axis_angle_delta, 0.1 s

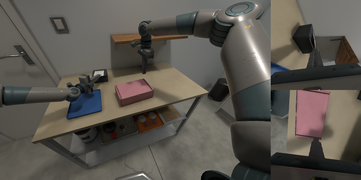R 701 -198 156, 0 -1 -100, 98 19 0, 0. L 825 140 90, 88 -45 -11, 11 -5 99, 0. Base. Camera 140 -17 486, 74 -16 -65, -21 -98 0

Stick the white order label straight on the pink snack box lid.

right position: 0.0 0.0 0.1
left position: -2.4 -0.6 3.6; rotation: 1.00 0.08 0.04 0.5; gripper: 0.0
